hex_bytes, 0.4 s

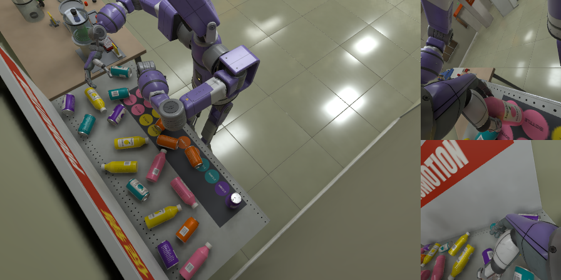R -452 1017 774, 55 49 -68, -83 22 -52, 78, tips 15 0 124, 21 93 126, 4 93 126, -12 93 122. L -268 1073 828, -29 95 -8, 11 -5 -99, 46, tips 16 -16 125, 22 -77 125, 4 -77 125, -13 -71 122. Base. Camera 1214, 6 90 42, 100 -7 0

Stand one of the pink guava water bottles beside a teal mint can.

8008008008008008003108008008008008008008008008008008008007B47A083B6FF839493AB6800800800800800800800800800800800800800800800
